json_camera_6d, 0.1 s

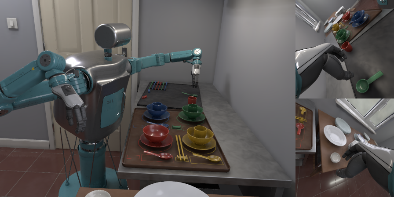R -240 89 769, -4 94 33, 70 26 -67, 48, tips 15 15 124, 21 78 126, 4 78 125. L 318 -97 1599, -5 94 33, 6 -32 94, 51, tips 15 -14 124, 21 -80 125, 4 -80 125. Base. Camera 553, 3 -94 -34
{"right": {"position": [-0.240, 0.089, 0.769], "rotation": [0.714, -0.210, 0.668, 0.699, 0.262, -0.665], "gripper": 0.048, "thumb": [0.015, 0.015, 0.124], "index": [0.021, 0.078, 0.126], "middle": [0.004, 0.078, 0.125]}, "left": {"position": [0.318, -0.097, 1.599], "rotation": [-0.997, -0.067, 0.042, 0.062, -0.324, 0.944], "gripper": 0.051, "thumb": [0.015, -0.014, 0.124], "index": [0.021, -0.080, 0.125], "middle": [0.004, -0.080, 0.125]}, "base": [0.000, 0.000, 0.000]}

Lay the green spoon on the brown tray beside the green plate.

{"right": {"position": [-0.240, 0.089, 0.769], "rotation": [0.715, -0.209, 0.668, 0.699, 0.263, -0.665], "gripper": 0.048, "thumb": [0.015, 0.015, 0.124], "index": [0.021, 0.078, 0.126], "middle": [0.004, 0.079, 0.125]}, "left": {"position": [0.331, -0.084, 1.646], "rotation": [-0.997, -0.063, 0.053, 0.072, -0.335, 0.940], "gripper": 0.051, "thumb": [0.015, -0.014, 0.124], "index": [0.021, -0.080, 0.125], "middle": [0.004, -0.080, 0.125]}, "base": [0.000, 0.000, 0.000]}
